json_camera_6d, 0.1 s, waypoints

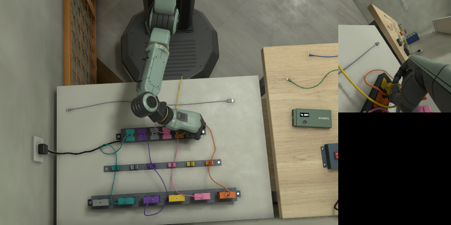R 86 77 1381, 19 55 81, 98 -8 -18, 0, tips 21 44 127, 26 61 128, 8 52 80, -14 51 71. Base. Camera 2269, 0 -20 -98
{"arm": {"position": [0.086, 0.077, 1.381], "rotation": [0.030, -0.828, 0.560, 0.981, -0.083, -0.176], "gripper": 0.000, "thumb": [0.021, 0.044, 0.127], "index": [0.026, 0.061, 0.128], "middle": [0.008, 0.052, 0.080], "ring": [-0.014, 0.051, 0.071]}, "base": [0.000, 0.000, 0.000]}

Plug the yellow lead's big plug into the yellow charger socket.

{"arm": {"position": [0.088, 0.079, 1.387], "rotation": [0.022, -0.832, 0.555, 0.977, -0.100, -0.189], "gripper": 0.011, "thumb": [0.023, 0.035, 0.129], "index": [0.024, 0.078, 0.130], "middle": [0.007, 0.052, 0.088], "ring": [-0.014, 0.048, 0.078]}, "base": [0.000, 0.000, 0.000]}
